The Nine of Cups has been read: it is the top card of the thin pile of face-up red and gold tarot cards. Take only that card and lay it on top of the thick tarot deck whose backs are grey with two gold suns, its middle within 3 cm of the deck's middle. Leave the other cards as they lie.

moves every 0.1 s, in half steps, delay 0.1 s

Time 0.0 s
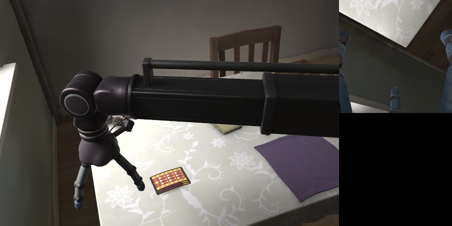C537 R454638370500600500529500404142t500418647i571541647m429541647e478577366

hold
R502500503498504501500t500506500i495497500m505497500
R504500509497512502500t500512500i490494500m510494500
R510500517492522506500t500511500i490494500m510494500
R513498525487532507500t500509499i491495499m509495499
R518498529484540509500t500506500i491495500m509495500
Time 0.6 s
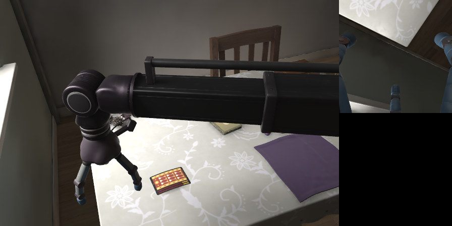C537 R454638372499600498524499403127t500429647i562536647m438536647e480577368

R517496530483544507500t500505500i490495500m510495500
R518496532483544507500t500506500i490494500m510494500
R517494530482544506500t500507500i490494500m510494500
R518494532482544506500t500508500i490494500m510494500
